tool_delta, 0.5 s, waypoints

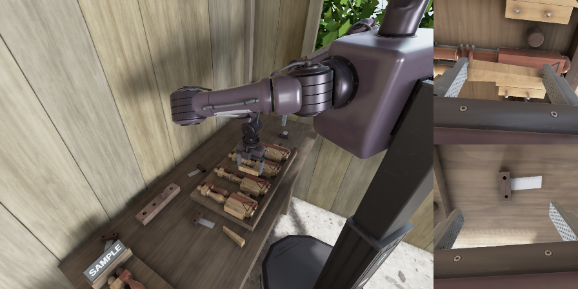R 360 615 1061, -1 100 0, 48 1 88, 110. L 108 642 699, 0 100 0, 83 0 -55, 92. Base. Camera 1546, -4 59 81, 100 6 0

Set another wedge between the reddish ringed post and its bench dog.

R500499499500500501500 L521510511500501509490 B500500500
